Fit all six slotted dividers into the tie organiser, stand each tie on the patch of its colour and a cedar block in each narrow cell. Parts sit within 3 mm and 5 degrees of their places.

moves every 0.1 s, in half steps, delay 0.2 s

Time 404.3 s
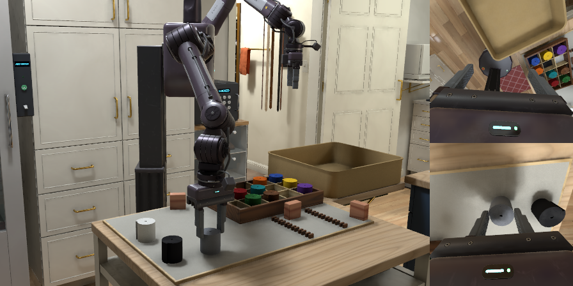C512 R497616524500600500417500445050e475499585 L575543702500600500501500400110e521444759

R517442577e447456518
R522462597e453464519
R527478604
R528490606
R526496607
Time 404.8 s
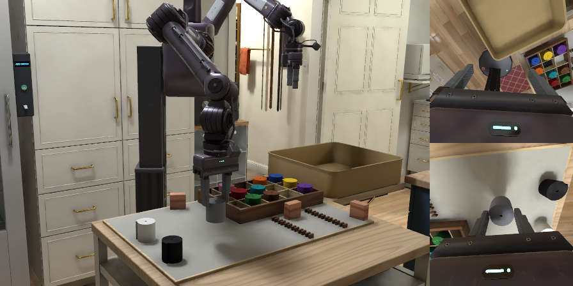C512 R502602542500600499417500445050e461486590 L575542702500600500501500400110e521444759

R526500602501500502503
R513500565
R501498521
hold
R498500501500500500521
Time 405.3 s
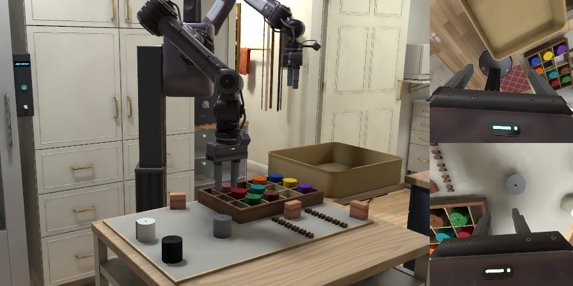C512 R508601565499600499417499445043e457483592 L575543702500600500501500400110e521444758

R496506493
R493514481
R490524470
R489532464
R489532462501500497500
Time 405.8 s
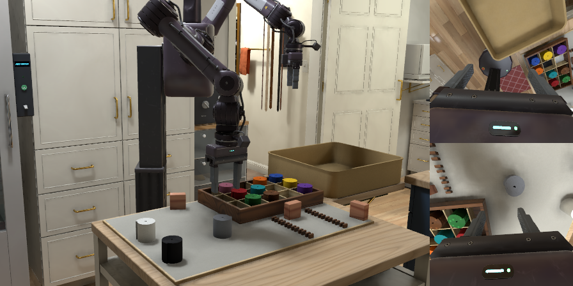C512 R507604562499600499417499445064e459485591 L575542702500600500501500400110e521444758

R489528464
R492522472
R493516478
R495510489
R496502498
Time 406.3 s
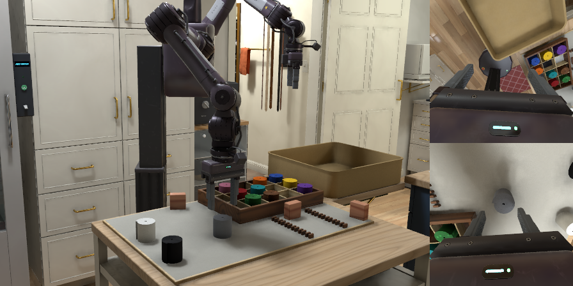C512 R505612552500600500417500445064e464489588 L575542702500600500501500400110e521444758

hold
hold
R500512500
R500528500
R500530500
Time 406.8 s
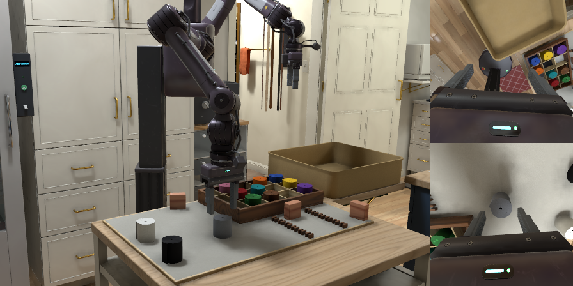C512 R505615551500600500417500445064e466490588 L575542702500600500501500400110e521444758

R498522501
R497512502
R497502502
hold
hold
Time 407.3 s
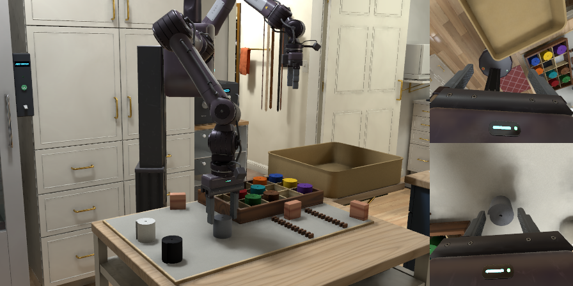C512 R505620551500600500417500445064e468493586 L575542702500600500501500400110e521444759

R498498501500500500482
hold
hold
hold
hold
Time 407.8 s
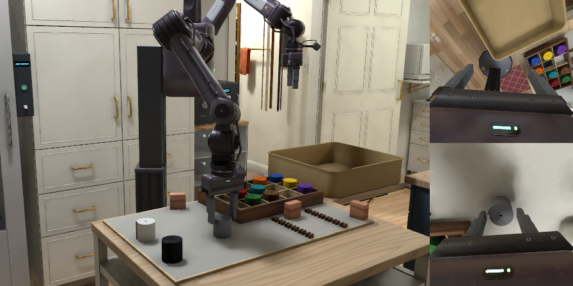C512 R505620550500600500417500445050e468493586 L575543702500600500501500400110e521444758

hold
R498494504500500500492
R498476504
R499454506
R502436522500500500504e468474513
R508428545
R516442573
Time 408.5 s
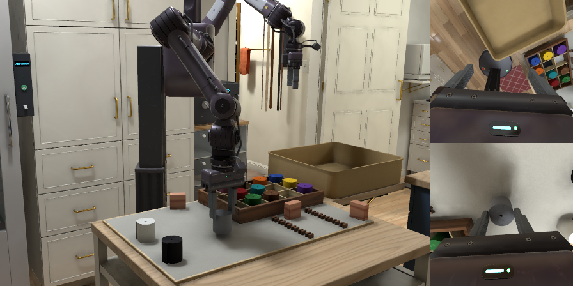C512 R505613551500600500417500445050e464489589 L575543702500600500501500400110e521444759

R521462591
R525478601
R524490604e491502504
R524496604e496510498
R524498604e507512493
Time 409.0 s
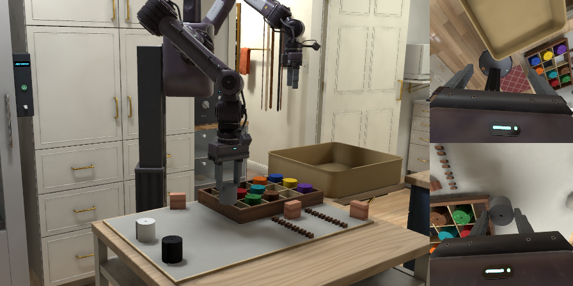C512 R511602574500600500417500445050e457483593 L575542702500600500501500400110e521444758

R522498605e517516489
R522498605e522522486
R525500605
R524500604
R521502598
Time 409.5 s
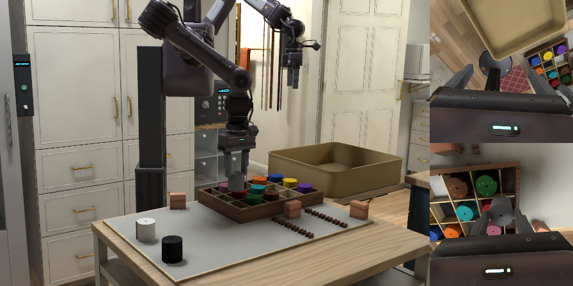C512 R519601605500600500417500445050e461488590 L575543702500600500501500400110e521444758

R519506588
R517510575
R511514562
R507518543
R504520528
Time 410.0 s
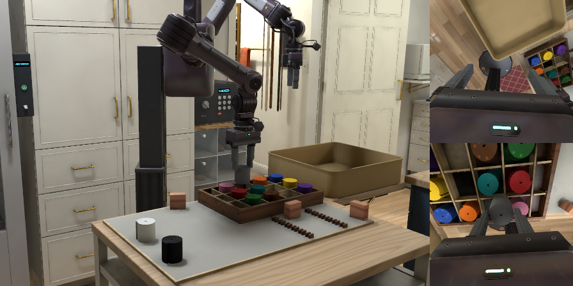C512 R524603626500600500417500445050e476499585 L575543702500600500501500400110e521444758

R501512513
hold
hold
R497498502
R497502502
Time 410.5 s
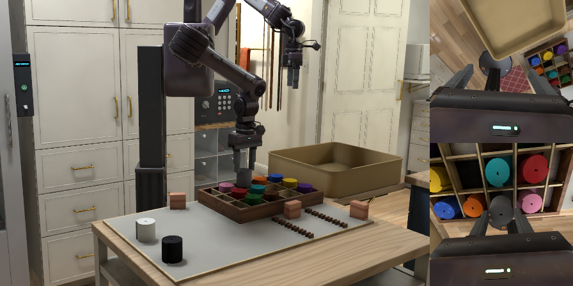C512 R525607631500600500417500445050e480502584 L575542702500600500501500400110e521444758

R497514502
R498528504
R498538504
R497540502
R497532502
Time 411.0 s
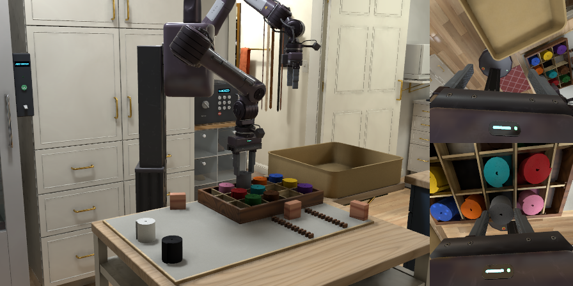C512 R525612631500600500417500445050e482505584 L575542702500600500501500400110e521444758

R497522502
hold
R498508501
hold
hold
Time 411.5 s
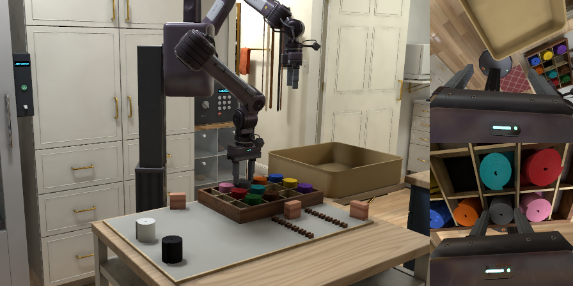C512 R525617631500600500417500445050e484507584 L575542702500600500501500400110e521444758

R498502501
R498496501
R500494500
R500494500
R498496501
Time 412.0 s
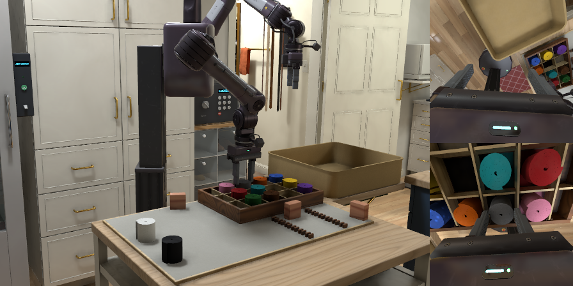C512 R525617631500600500417500445050e484506584 L575543702500600500501500400110e521444758

R499500503
hold
R498502501
hold
hold
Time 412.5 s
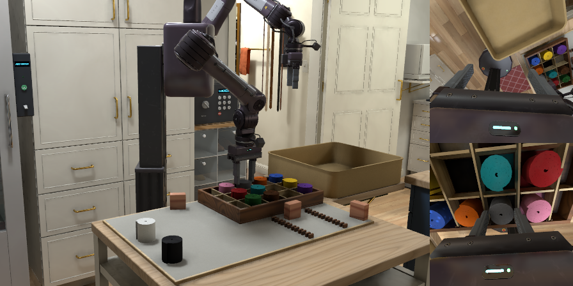C512 R526617631500600500417500445050e484507584 L575542702500600500501500400110e521444758

R497500502500500500514
hold
hold
hold
hold
hold
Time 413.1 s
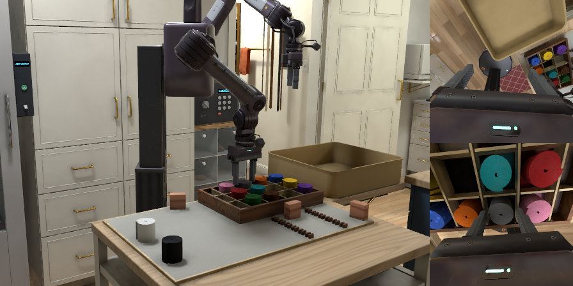C512 R525617631500600500417500445064e484507584 L575543702500600500501500400110e521444758

R499494503
R498476501
R491460494
R471468466
R448484441e431440511
R436494427e424434518
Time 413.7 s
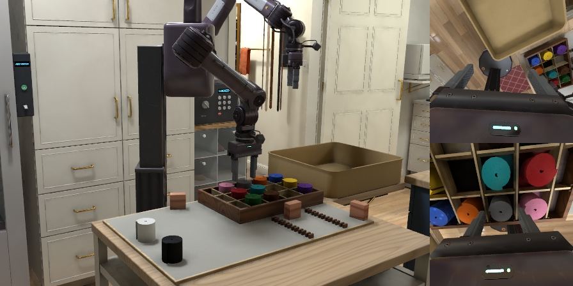C512 R524612629500600500417501445064e478500584 L575543702500600500501500400110e521444758

R435498421e428434525
R432498417
R432498420
R432498420
R434498419
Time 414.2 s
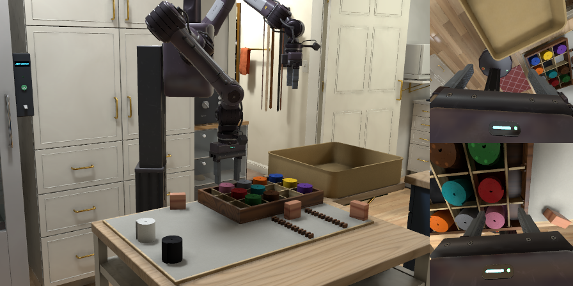C512 R507611608500600500417500445064e460483592 L575542702500600500501500400110e521444758

R434498419
R432498420e480482517
R432498420e484486513
R433498422e493492507
R432498420e497498502
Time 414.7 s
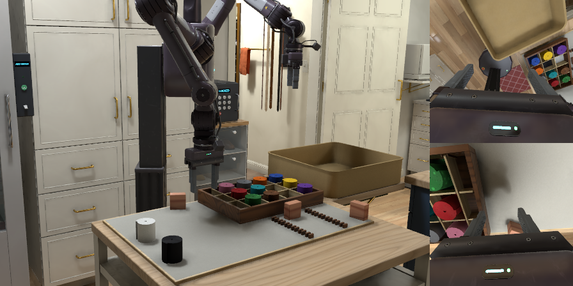C512 R487611582500600501417500445064e454475598 L575542702500600500501500400110e521444758

R434498419e499504498
R434498419
R433498422
R436498427
R442498433
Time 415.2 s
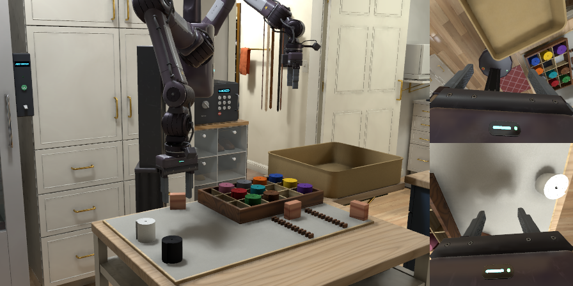C512 R468611559500600501417500445064e454476597 L575542702500600500501500400110e521444758

R451500443
R458500453
R468508466
R480512477
R489508490
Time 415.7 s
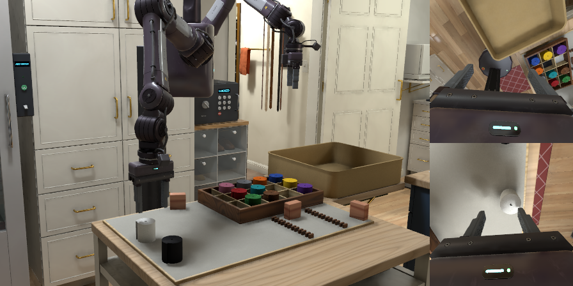C512 R456611545500600501417500445064e456482594 L575542702500600500501500400110e521444758

hold
hold
hold
R498514501
R497530499
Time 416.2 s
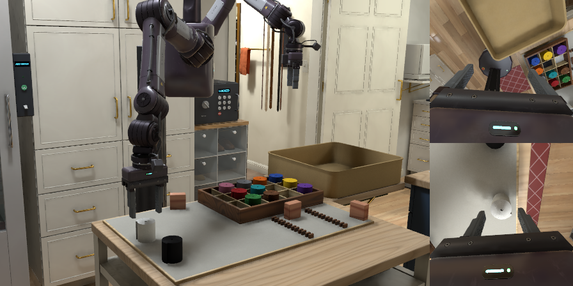C512 R455613543500600500417500445064e456483593 L575542702500600500501500400110e521444758

R498532501
R498524501
R498512501
hold
R498498504
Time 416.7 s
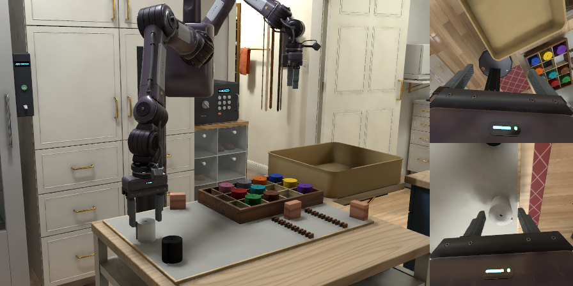C512 R454620542500600501417500445064e457489591 L575542702500600500501500400110e521444758

hold
R498498501497500499478
hold
R499498503500500500500
hold
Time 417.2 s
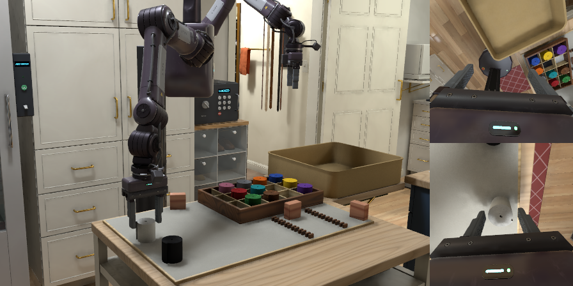C512 R454620542500600499416500445064e457489591 L575542702500600500501500400110e521444758

hold
hold
R497494502
R497476502e490488507
R499454503
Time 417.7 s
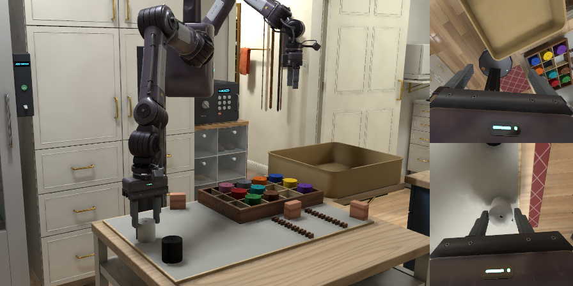C512 R455620542500600500417500445051e457488591 L575543702500600500501500400110e521444758

R508432509
R522422519
R546438535
R572462549
R585484557
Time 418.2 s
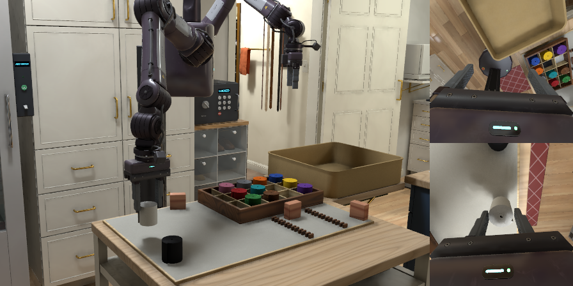C512 R458605545500600499416499445051e455474597 L575542702500600500501500400110e521444758

R585496557e502494503
R585500557
R586498559
R584498560
R586498559
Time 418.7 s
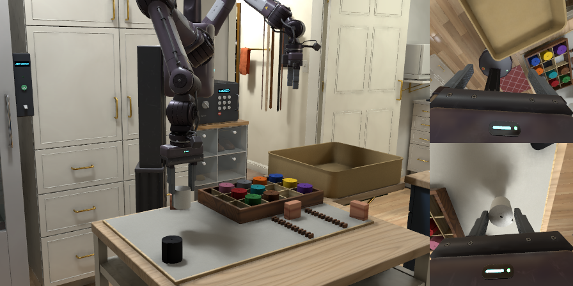C512 R485602562500600499417499445051e456471599 L575542702500600500501500400110e521444758

R587500561
R587500561502500499500
R586500559e523534476
R586498559e528542473
R586498559e534546471
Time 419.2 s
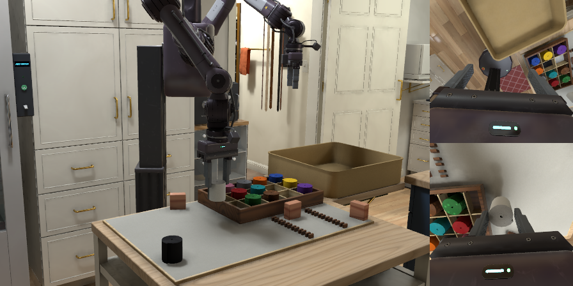C512 R507602576500600500417500445051e461476594 L575543702500600500501500400110e521444758

R586498559
R586498559
R586500559
R586500559
R583498558
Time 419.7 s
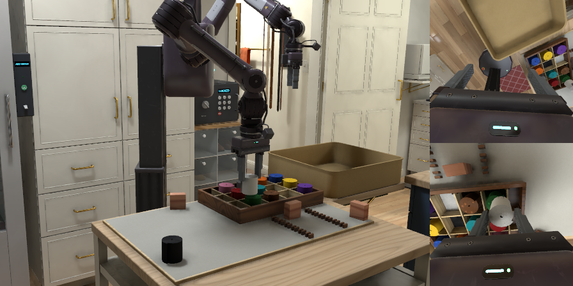C512 R531602592500600500417500445051e473490586 L575542702500600500501500400110e521444758

R578500554
R571502552
R561508544
R549514535
R530520524
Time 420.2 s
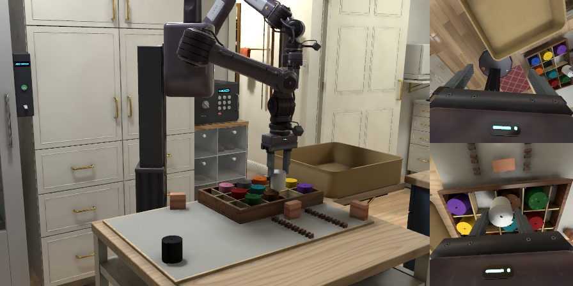C512 R554602607500600500417500445051e490510584 L575543702500600500501500400110e521444758

R514522515
R504514507
hold
hold
hold
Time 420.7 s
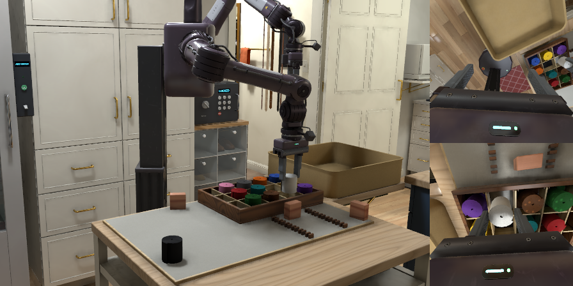C512 R560607611500600500417500445051e495516586 L575542702500600500501500400110e520444758

R497514502
R497530502
R497538502
R497538502
R497530502
